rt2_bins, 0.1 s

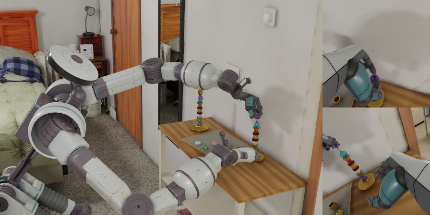R 941 -106 900, 14 85 -50, 99 -16 -1, 59, tips 22 19 153, 30 98 155, 6 98 154. L 1043 3 1045, 31 -40 -86, -65 -75 11, 12, tips 24 -34 134, 26 -79 135, 9 -54 85. Base. Camera 370 -1829 1787, 10 93 -34, 99 -10 0

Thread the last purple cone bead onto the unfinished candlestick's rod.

0 128 128 128 128 128 128 129 128 128 128 128 128 128 128 128 128 128 128 128 128 128 128 237 128 128 128 128 128 128 128 128 128 128 128 128
